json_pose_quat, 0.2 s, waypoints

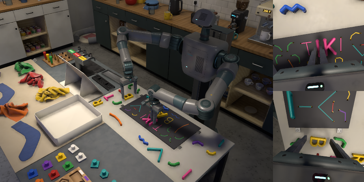R 496 -327 40, 0 0 -100, 99 -13 0, 104. L 565 18 27, 0 0 -100, 0 -100 0, 10. Base. Camera 1480 905 1171, -54 -62 -57, -75 66 -1
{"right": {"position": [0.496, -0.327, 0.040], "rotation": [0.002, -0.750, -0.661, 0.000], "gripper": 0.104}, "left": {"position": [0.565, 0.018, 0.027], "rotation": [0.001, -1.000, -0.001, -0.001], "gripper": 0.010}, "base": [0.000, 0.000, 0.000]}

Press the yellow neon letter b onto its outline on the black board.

{"right": {"position": [0.495, -0.326, 0.030]}, "left": {"position": [0.564, 0.018, 0.008], "gripper": 0.000}}
